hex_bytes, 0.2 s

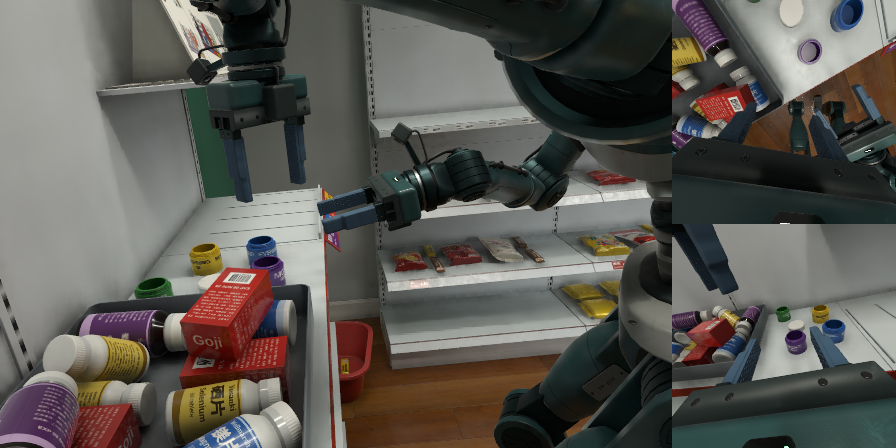R -29 218 636, -98 17 -12, -12 0 99, 70. L -90 140 550, 0 100 0, 68 0 73, 74. Base. Camera 1202, -3 34 94, 100 8 0

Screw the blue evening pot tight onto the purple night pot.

8008008008008008005D180080080080080080053C844862757
